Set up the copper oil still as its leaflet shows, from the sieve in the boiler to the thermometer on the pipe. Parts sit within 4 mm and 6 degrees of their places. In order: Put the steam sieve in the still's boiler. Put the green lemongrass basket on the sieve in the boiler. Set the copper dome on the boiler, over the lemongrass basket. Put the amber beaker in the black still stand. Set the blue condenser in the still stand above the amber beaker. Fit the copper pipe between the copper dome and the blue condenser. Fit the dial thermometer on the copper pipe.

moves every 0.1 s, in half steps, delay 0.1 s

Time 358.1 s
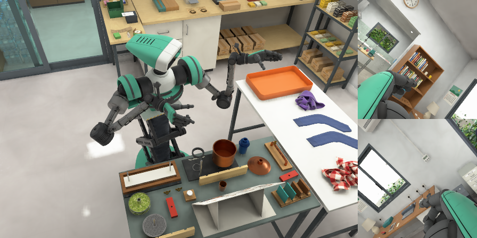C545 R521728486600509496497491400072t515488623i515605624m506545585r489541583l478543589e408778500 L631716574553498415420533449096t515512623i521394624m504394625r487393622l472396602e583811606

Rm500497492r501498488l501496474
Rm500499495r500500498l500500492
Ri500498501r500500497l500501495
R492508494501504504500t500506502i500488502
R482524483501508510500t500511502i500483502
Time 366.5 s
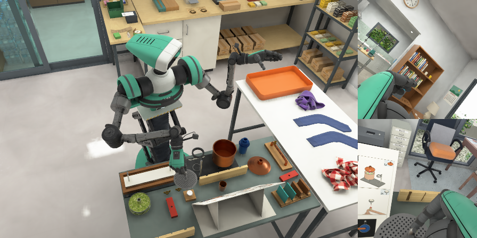C545 R519803464529596497489500401001t515533624i516555626m506545563r490543556l478542551e425778496 L631716574553498415420533449096t515512623i521394624m504394625r487393622l472396602e583811606

R578470580500450500500
R580474579500450500500
R582478579501448497500
R582482579501448497500e553504502
R582486579502450499500
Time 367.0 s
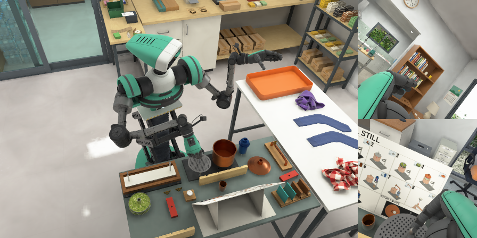C545 R538797484527596509533500406001t515533624i516555626m506545563r490543556l478542551e437777496 L631716574553498415420533449096t515512623i521394624m504394625r487393622l472396602e583811606

R584492578500450500500
R586496577499452498500
R586502577499456498500
R581506575501462497500
R577510570502470499500
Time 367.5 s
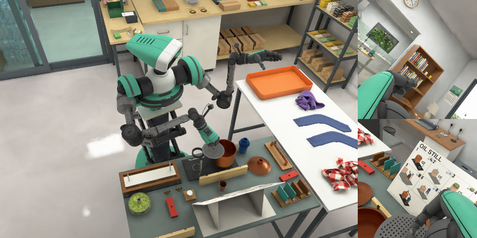C545 R557796502522596519565500424001t515533624i516555626m506545563r490543556l478542551e450777498 L631716574553498415420533449096t515512623i521394624m504394625r487393622l472396602e583811606

R568516560500480500500
R556520549499490498500
R541522535499496498500
R526522521e523516514
R514518510
